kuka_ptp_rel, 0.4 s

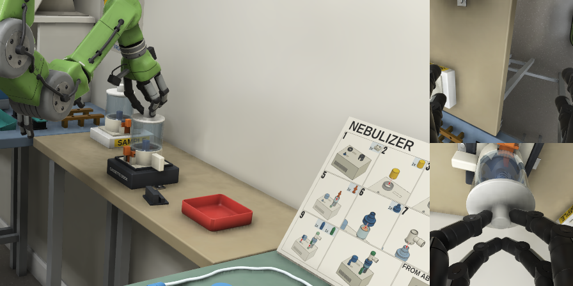R joints -22 -24 65 83 132 120 62, 509 -55 180, 45 5 -89, -12 99 -1, 15, tips 18 -16 146, 18 16 146, -18 5 146, -18 -5 146. L joints -10 -22 1 147 136 126 142, 362 145 122, 42 -8 -90, -90 5 -42, 126, tips 18 74 147, 18 -74 147, -18 -74 147, -18 74 147. Torso joints 800. Base. Camera -558 -1338 579, 68 68 -28, 72 -69 9

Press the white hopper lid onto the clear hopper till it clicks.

R: PTP_REL {A1 0.08, A2 0.09, A3 -1.00, A4 0.16, A5 0.69, A6 -1.11, A7 0.66}
R: GRIP(0.0)
R: SET_thumb({thumb_x 0.3, thumb_y 11.1, thumb_z -7.4})
R: SET_index({index_x 0.0, index_y -14.0, index_z -10.8})
R: SET_middle({middle_x 0.0, middle_y -14.6, middle_z -12.6})
R: SET_ring({ring_x 0.0, ring_y 14.6, ring_z -12.6})
L: PTP_REL {A1 -0.02, A2 0.04, A3 0.02, A4 -0.03, A5 -0.05, A6 0.07, A7 -0.03}
